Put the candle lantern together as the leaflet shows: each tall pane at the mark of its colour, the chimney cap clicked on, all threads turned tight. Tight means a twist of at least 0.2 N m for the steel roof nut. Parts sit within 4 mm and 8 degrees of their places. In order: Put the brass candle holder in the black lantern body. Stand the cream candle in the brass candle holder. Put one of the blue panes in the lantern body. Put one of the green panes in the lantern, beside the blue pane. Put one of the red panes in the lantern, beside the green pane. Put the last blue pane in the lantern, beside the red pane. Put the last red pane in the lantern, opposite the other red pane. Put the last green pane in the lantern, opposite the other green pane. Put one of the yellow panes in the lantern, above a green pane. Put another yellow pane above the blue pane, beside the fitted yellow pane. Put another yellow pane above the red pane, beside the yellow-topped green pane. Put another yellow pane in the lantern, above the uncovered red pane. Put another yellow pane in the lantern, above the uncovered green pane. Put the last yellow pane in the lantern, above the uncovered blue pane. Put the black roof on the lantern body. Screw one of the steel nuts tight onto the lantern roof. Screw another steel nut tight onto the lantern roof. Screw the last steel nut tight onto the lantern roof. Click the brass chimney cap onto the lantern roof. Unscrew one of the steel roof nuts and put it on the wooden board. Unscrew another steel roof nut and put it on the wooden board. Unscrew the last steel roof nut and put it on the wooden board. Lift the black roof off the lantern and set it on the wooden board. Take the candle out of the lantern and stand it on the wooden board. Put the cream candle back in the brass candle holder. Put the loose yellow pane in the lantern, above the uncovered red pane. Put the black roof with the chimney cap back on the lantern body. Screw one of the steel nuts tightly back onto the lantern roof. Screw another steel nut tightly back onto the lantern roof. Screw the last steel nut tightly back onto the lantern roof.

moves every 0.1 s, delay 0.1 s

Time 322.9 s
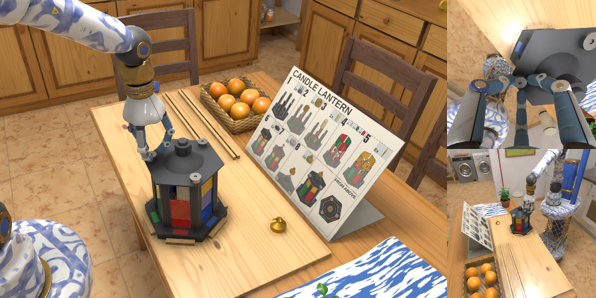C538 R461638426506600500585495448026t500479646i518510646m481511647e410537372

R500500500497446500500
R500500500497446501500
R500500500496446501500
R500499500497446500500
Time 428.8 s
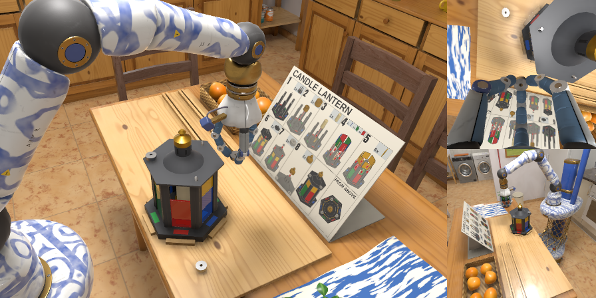C538 R511633415499600499480500598020t500481646i515509646m485508646e450549366

R518530477499517500500t500511495i490492495m511492494
R515533480499518500500t500512494i488491494m512491493
R511540485499517500500t500514494i487491493m514490492
R508547490499514500500
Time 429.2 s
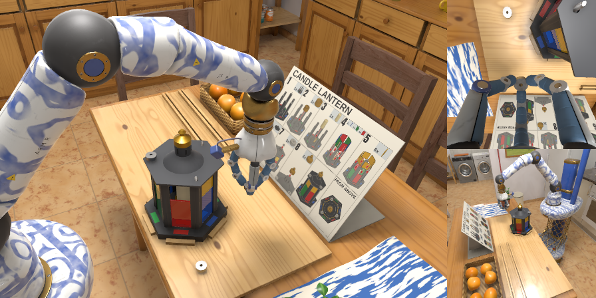C538 R518647406498600499507501600019t500481646i515508646m485508646e456553366

R504550495499508500500t500513494
R500552498499503500500i488491493m513491493
R499549500
R499544500t500512495i489492494m511492494
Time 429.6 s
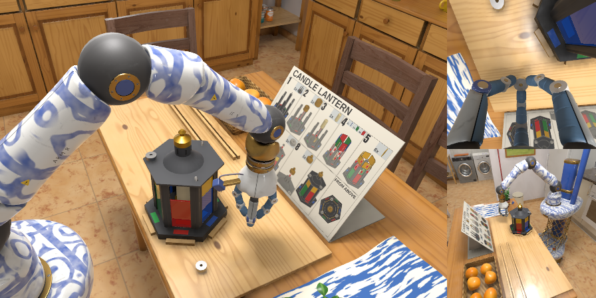C538 R520670404496600497518503598019t500481646i515508646m485508646e464562369

R499532500501500499500t500511495i490492494
R499519500
R499509500m510492494
Rt500509496i493493496m508493496
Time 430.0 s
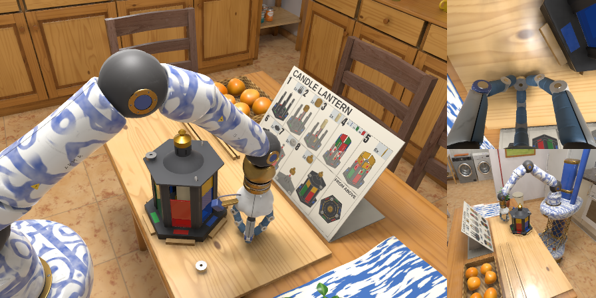C538 R520683404497600498518502598019t500481646i515508646m485508646e469568371

Rt500507496i495495497m506494496
hold
Rt500508496
R500502500t500510495i492493495m509493495
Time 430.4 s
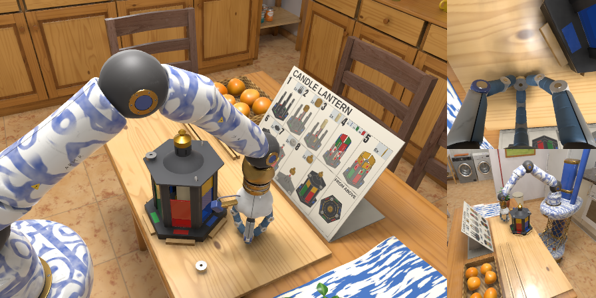C538 R520683404497600498518502598020t500481646i516508646m485508646e469569371

R500504500t500513495i489492494m512492494
R500505500t500513494i488491493m513491493
R500505500t500514494m513491492
R500504500t500513494
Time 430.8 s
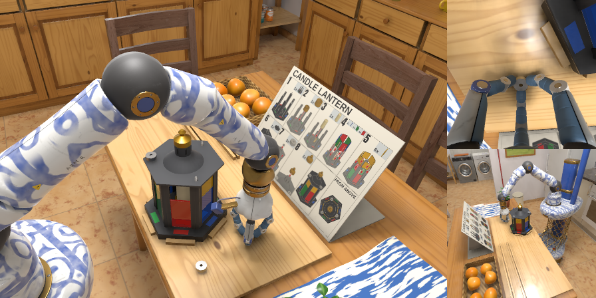C538 R520684404497600498518502598019t500481646i515508646m485508646e470569372

R500499500t500514493i487490492m514490491
hold
hold
hold
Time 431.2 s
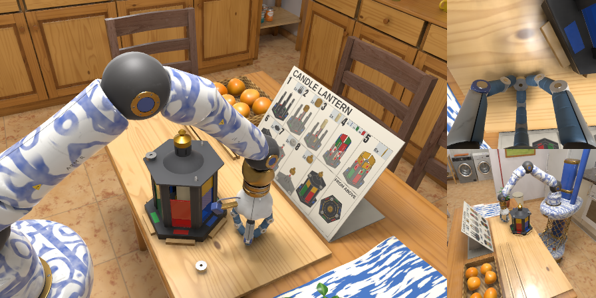C538 R520684404497600498518502598019t500481646i515508645m486508645e470569372

hold
hold
Rt500513494i489491494m511491493
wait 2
Rt500508496i493495496m507494496
Rt500501499i499499499m501499499
Rt500499500i501500500m499500500
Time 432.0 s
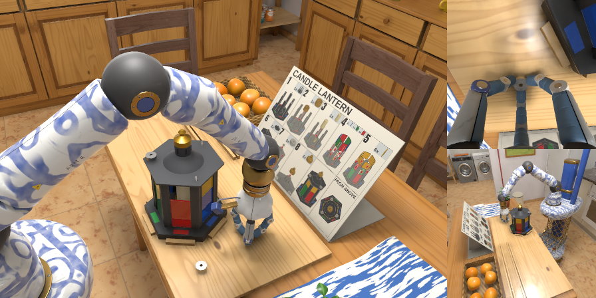C538 R520684404497600498518502598020t500481646i515508646m485508645e470569372

Rt500499500i501501500m499501500
Rt500498500i502501500m499501500
hold
Rm499500500
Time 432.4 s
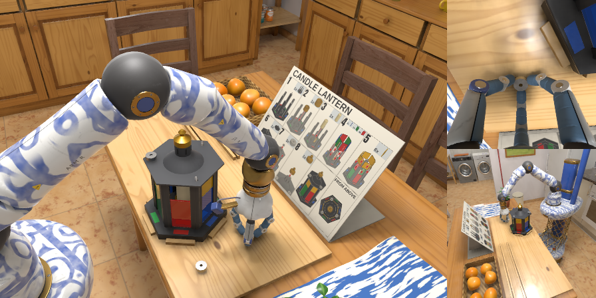C538 R520684404497600498518502598024t500478646i517510646m483509646e470569372

R500499500
Ri501501500m498501500
Ri502501500m498502500
Rt500499501m498502501
Ri501501501m498501501
Ri501501501
Rm499501500
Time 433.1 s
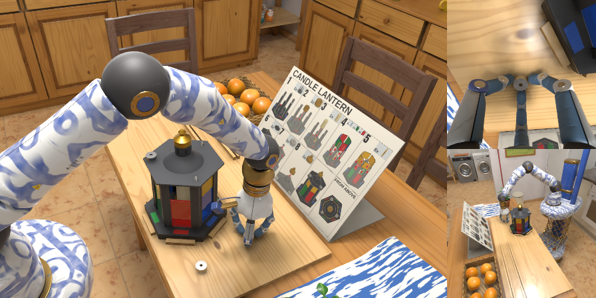C538 R520684404497600498518502598030t500477647i520511646m480511647e470569372

R500498500
R500491500
R500481500t500501500i499500500m501500500
R501469500m501499500
R501458500
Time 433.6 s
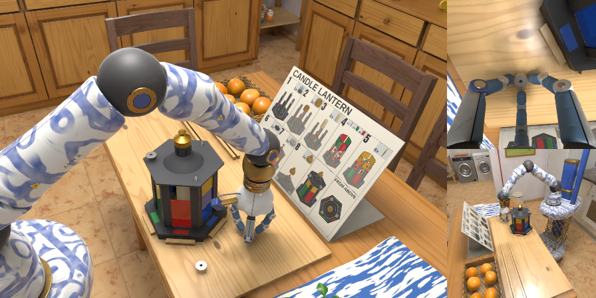C538 R520680404497600498518502598030t500477647i520511647m480512646e468567371

R500451501
R499448501500502500500
R498447502499506500500
R493448503499513501500
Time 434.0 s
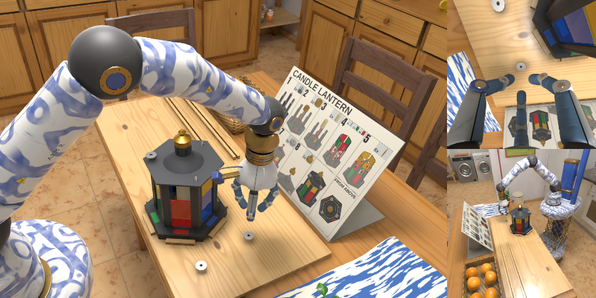C538 R520659404498600499519502598029t500478647i519511647m481511646e461558368

R484451507500523500500
R476454509499531500500
R471457511499536500500
R468460513500538500500
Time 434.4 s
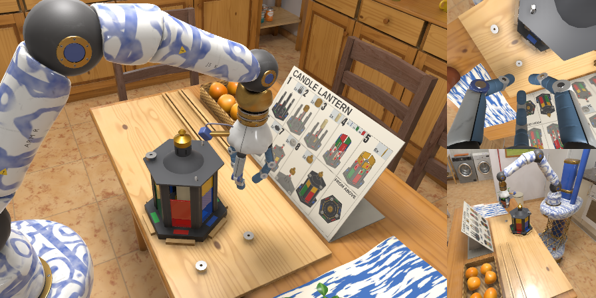C538 R513637406498600499549502587029t500478647i519511647m481511646e449549367

R465462514500539500500
R462465515499539500500
R458472516499539499500
R455479518500539499500
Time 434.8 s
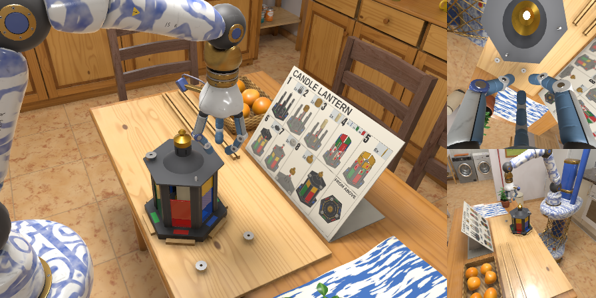C538 R498620412499600500589501545029t500478647i519511647m481511646e434541366

R452488518500539499500
R450495519500539499500
R450500519501539499500
R455508517501536499500
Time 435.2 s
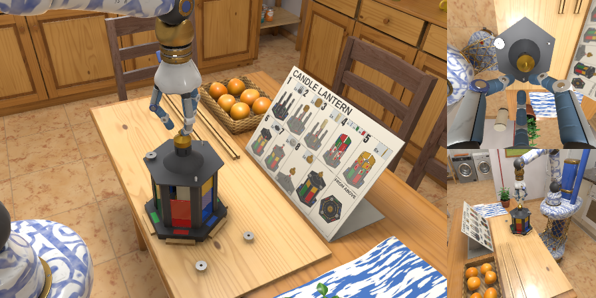C538 R476615419502600500599498487029t500478647i519511647m481511646e420536362

R466524512501528500500
R479537508501520500500
R490542503500511500500
R497538501500504500500
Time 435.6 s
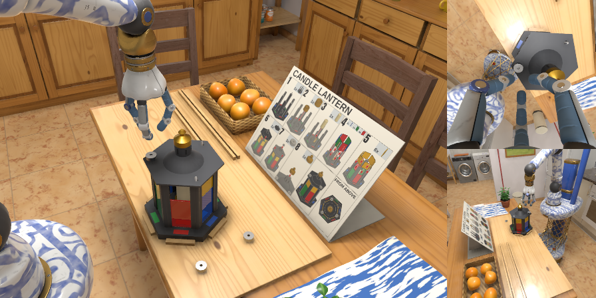C538 R461624425504600500584497446029t500478647i519511647m481511646e416535361

R500528500
R500517499
hold
R500501499
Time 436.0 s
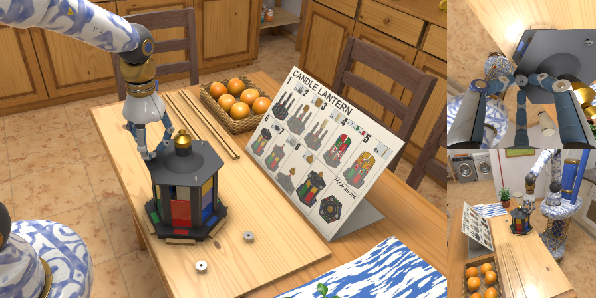C538 R460637425504600500582497443029t500478647i519511647m481511646e419537366

hold
hold
hold
R500504500
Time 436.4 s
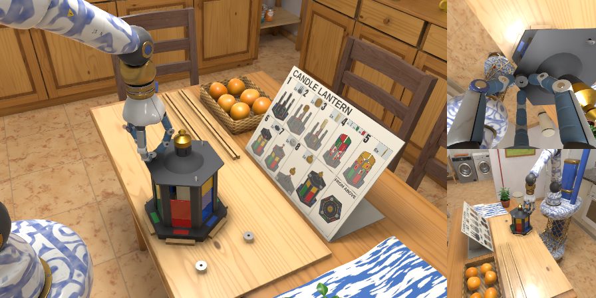C538 R460638425504600500582497443029t500478647i519511647m481511646e419537365

R500507500t500503500i498498500m502499500
R500506500t500505500i496497500m504498500
R500504500i496497500
Rt500507497i491495496m508495496
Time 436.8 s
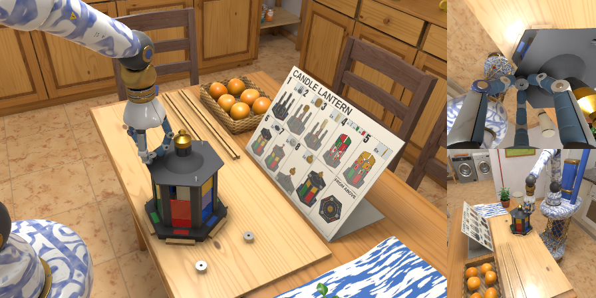C538 R460640425504600500582497443024t500481647i518510647m483510646e420537366

Rt500512494i485491491m514492492
Rt500511495i486492492m513492493
R499500500500499500500t500509495i488493493m511493494
R499499500500493500500i487493493m512493494
R500499500500486500500
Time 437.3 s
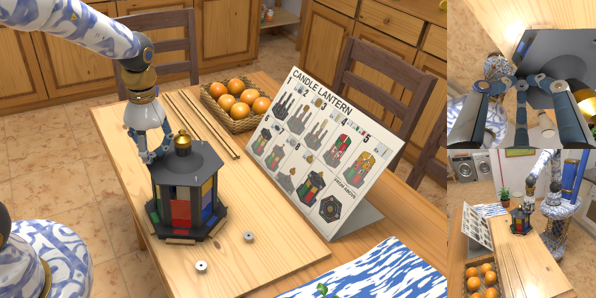C538 R460641425504600500582497443020t500483646i516509646m485509646e420537367

R500500499500483500500t500510495i485492492m514492492
R500499499499483500500t500512494i485490491m516492491
R499499499499483500500t500514494i483489490m519492490
R499500499500483500500t500516492i482486488m522492488
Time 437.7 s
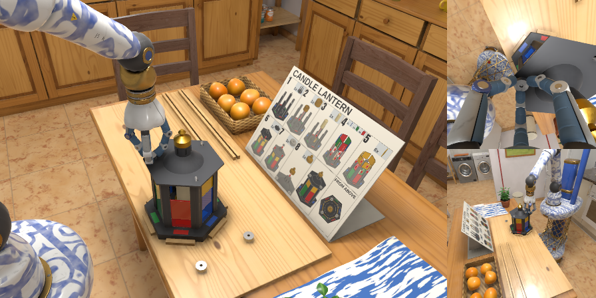C538 R460641425504600501593497464020t500482646i514510646m483507646e420537366

R500499499500481500500t500518490i480484486m525491485
R500499500499479500500t500516492i482484487m523493487
R500500501499474499500t500512495i487486491m517498492
R500499501498469498500t500511495i489484491m518501492
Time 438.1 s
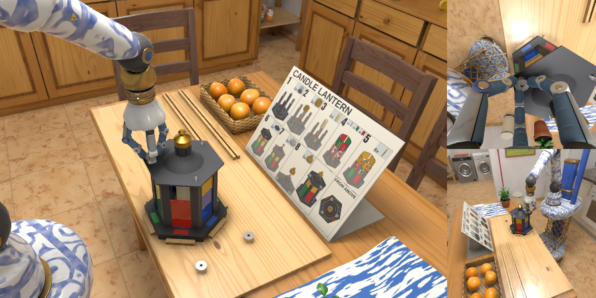C538 R460641425504600501600496492018t500484645i513512646m484504645e420537366

R500499500498465497500t500512494i488481490m521501491
R500500501497461496500t500514493i487478488m523502490
R499500501496456496500t500515492i486477487m525502488
R499500501496452497500t500514493i486478488m524502489
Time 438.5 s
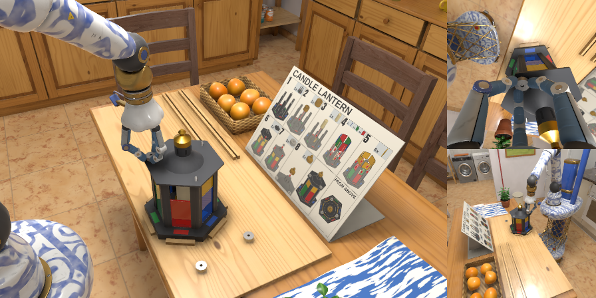C538 R460641425508600500590492543018t500484645i513513646m484503645e420537365

R499500501495450498500
R499500501494449499500
R498500501494449500500
R497501501494449501500i480485487m518496491
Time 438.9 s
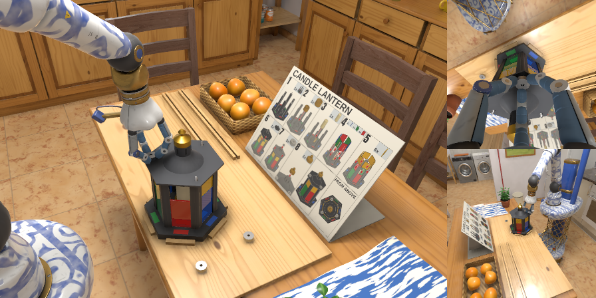C538 R461640425512599500536495593018t500483646i518507646m488508644e419537364

R497501501494449501500
R497502500494450501500t500516492i478487486m512495495
R497503500493450500500
R497503499493449500500i477488485m512494494
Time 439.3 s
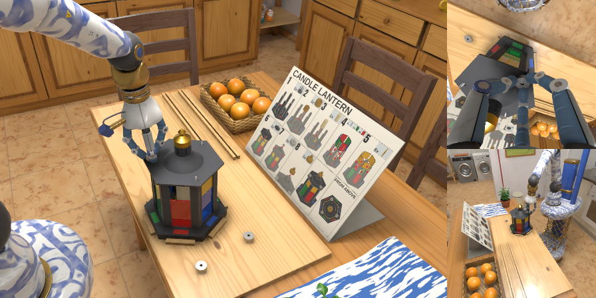C538 R461640425512599501460504592017t500483646i519506646m491509643e420536363

R498504499493449501500t500512494i477492488m513489492
R500505499494449501500i480496491
R500505499494450501500
R500505499494450500500t500510495i482497491m512490492
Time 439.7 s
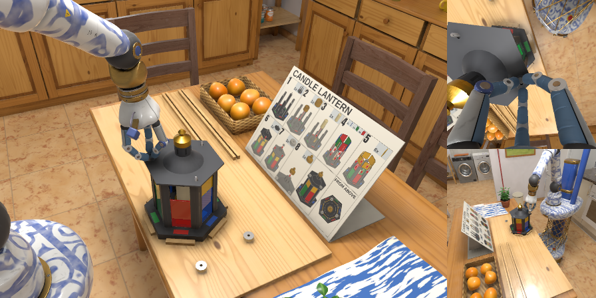C538 R460639425512599501408511536013t500487644i516501644m489509644e420536363

R501505500493450500500t500509495i483498492m512491493
R501505500493450500500t500508495i484498492m511491493
R501505500494449500500t500504497i489500495m506494496e509501498
R501505500495453500500t500496501i497505500m497499501e508501498
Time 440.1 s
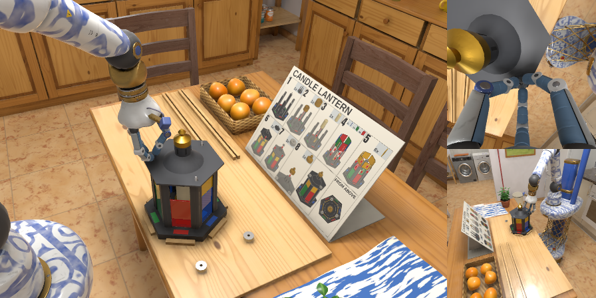C538 R460639425512599500409511461013t500487644i516502644m490509643e421537362

R501505500496471501500t500491502i504509502m491502503
R501504500498490500500t500489503i506508503m491503504
R501502500t500488504i507509503m490504504
R500498500500504500500t500491503i505506502
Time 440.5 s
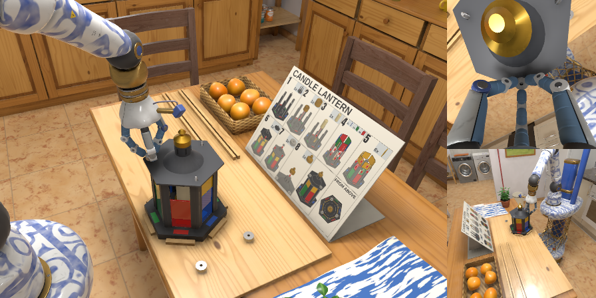C538 R460640425512599500436508424023t500481645i518508645m483510645e423537362

R500494500501523500500t500498500i501502500m499501500
R500494500502544500500t500502500i499500500m501500500
R501496500503553500500
R500499500505554500500t500503500i498498500m502499500
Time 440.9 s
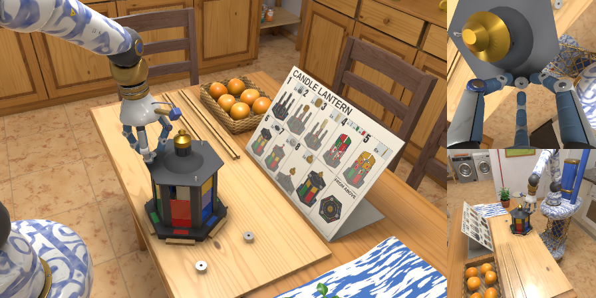C538 R460638425512599498414509451034t500475647i521513647m479512647e423537362

R500500500507553499500t500503499i496497499m504498499
R500500500508553498500t500507497i491495496m509495496
R500500500508554498500t500501500i499500500m501499500
R500500500507554499500i502501501
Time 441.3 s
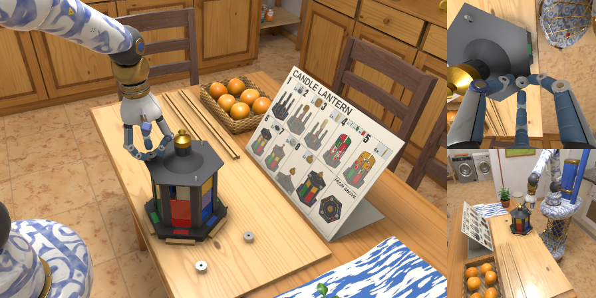C538 R460638425511599500405511530024t500479646i517510646m483510646e421536362

R500500500506553499500m496502502
R500500500506553500500
R500500500506554500500
R500500500506554500500
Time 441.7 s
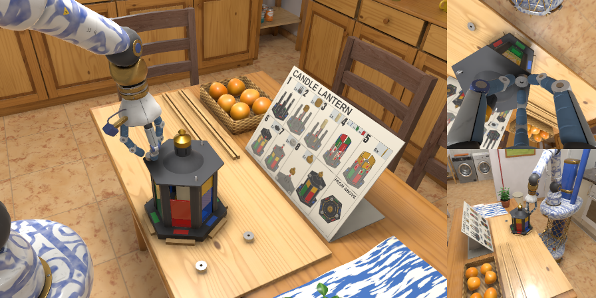C538 R460638425512599501458505591026t500479647i518510647m482510646e420536363

R500500500506553500500
R500499499506554500500
R500499500506554500500
R501500500506553500500
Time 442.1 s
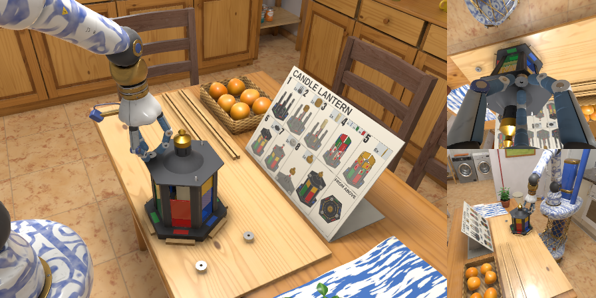C538 R460638425512599500539495592027t500479647i519511647m481511646e419536363

R501501500506553500500
R500500500506554500500
R500499500506554499500
R500500500506553499500
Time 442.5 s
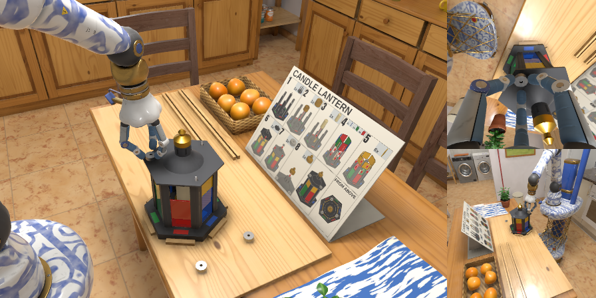C538 R460638425511599500594489533027t500479647i519511647m481511646e418536364

R500500500506553500500
R500500500506554500500
R500500500506554499500
R500500500506553499500
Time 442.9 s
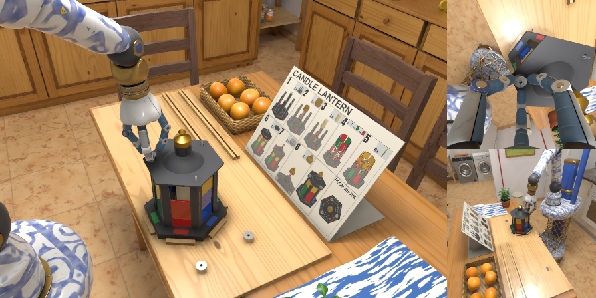C538 R460638425511599500588490453027t500479647i519511647m481511646e417536364

R500500499506553499500
R500500499506554500500
R500499500507554500500
R500499500506550499500
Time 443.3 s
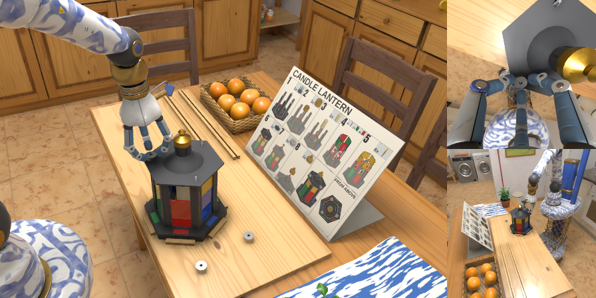C538 R460638425512599500525497403027t500479647i519511647m481511646e417536365

R500500500503531499500
R499500500501510500500
R500500500
hold
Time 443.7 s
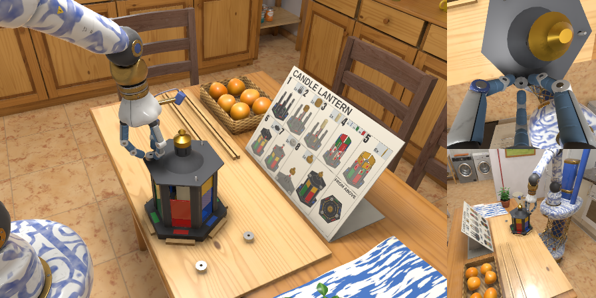C538 R460638425512599500477503403027t500479647i519511647m481511646e416536365

hold
R500504500
R499507500t500503500i497499500m502499500e505502501
R500507501t500504498i495498498m504498498
